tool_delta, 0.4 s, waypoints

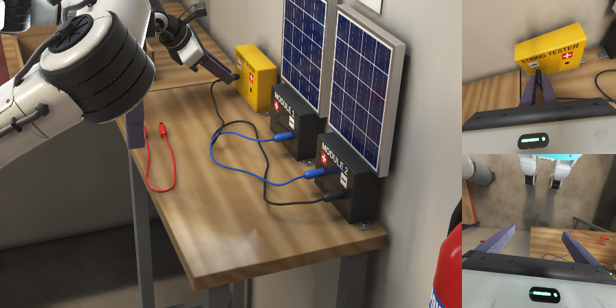R -146 482 917, 0 100 0, -28 0 96, 128. L -7 713 1571, 61 70 38, 33 21 -92, 16. Camera 767, 0 51 86, 100 -1 0

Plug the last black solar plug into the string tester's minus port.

R499500500500500500500 L513501513500501500485
